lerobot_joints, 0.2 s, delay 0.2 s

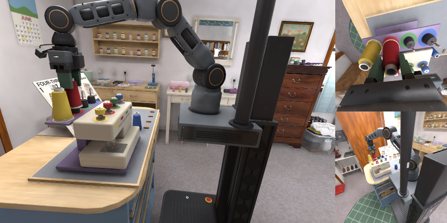R joints -28 39 68 -1 74 25, 553 232 299, -1 0 -100, 6 -100 0, 38. Torso joints 579. Base. Camera 179 744 406, 8 -94 -33, -99 -10 5
{"j1.pos": -27.8, "j2.pos": 39.2, "j3.pos": 67.8, "j4.pos": -0.9, "j5.pos": 73.8, "j6.pos": 24.7, "grip.pos": 40, "t1.pos": 578.6, "forward.pos": 0.0, "left.pos": 0.0, "turn_left.pos": 0.0}

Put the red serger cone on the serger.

{"j1.pos": -27.8, "j2.pos": 39.5, "j3.pos": 69.0, "j4.pos": -1.0, "j5.pos": 72.3, "j6.pos": 24.7, "grip.pos": 29, "t1.pos": 578.6, "forward.pos": 0.0, "left.pos": 0.0, "turn_left.pos": 0.0}
